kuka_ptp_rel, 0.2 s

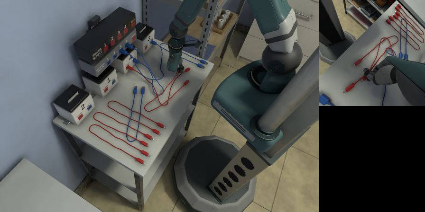R joints -19 34 126 20 -89, 414 85 60, 18 -57 -80, -24 76 -60, 0, tips 42 60 112, 19 51 122, 5 40 64. Torso joints 714. Base. Camera -109 656 841, 42 -38 -82, -61 -79 5

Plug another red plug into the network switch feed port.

PTP_REL {A1 0.12, A2 -3.53, A3 1.30, A4 1.75, A5 -11.23}
